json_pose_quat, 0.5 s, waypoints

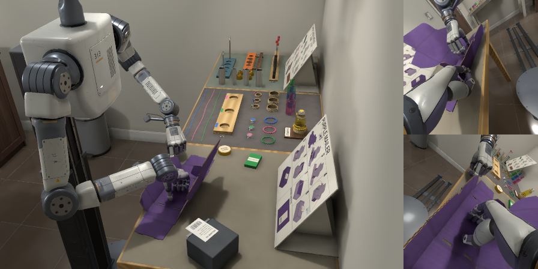R 325 -23 838, 1 0 -100, 7 100 0, 41, tips 15 19 125, 21 74 125, 4 74 125, -12 75 122, -27 77 109. L 268 196 827, 8 -18 -98, -41 89 -19, 0, tips 33 -78 95, 29 -109 122, 5 -40 64, -10 -37 58, -22 -37 54. Base. Camera 674 -1061 1765, -19 83 -53, 98 20 -3
{"right": {"position": [0.325, -0.023, 0.838], "rotation": [0.003, 0.036, 0.999, 0.000], "gripper": 0.041, "thumb": [0.015, 0.019, 0.125], "index": [0.021, 0.074, 0.125], "middle": [0.004, 0.074, 0.125], "ring": [-0.012, 0.075, 0.122], "little": [-0.027, 0.077, 0.109]}, "left": {"position": [0.268, 0.196, 0.827], "rotation": [0.019, -0.212, 0.972, -0.095], "gripper": 0.000, "thumb": [0.033, -0.078, 0.095], "index": [0.029, -0.109, 0.122], "middle": [0.005, -0.040, 0.064], "ring": [-0.010, -0.037, 0.058], "little": [-0.022, -0.037, 0.054]}, "base": [0.000, 0.000, 0.000]}

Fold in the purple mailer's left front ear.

{"right": {"position": [0.325, -0.023, 0.837], "rotation": [0.002, 0.037, 0.999, 0.001], "gripper": 0.040, "thumb": [0.016, 0.019, 0.124], "little": [-0.027, 0.076, 0.109]}, "left": {"position": [0.292, 0.146, 0.831], "rotation": [-0.006, -0.117, 0.991, -0.059], "index": [0.029, -0.110, 0.121], "little": [-0.022, -0.038, 0.054]}}
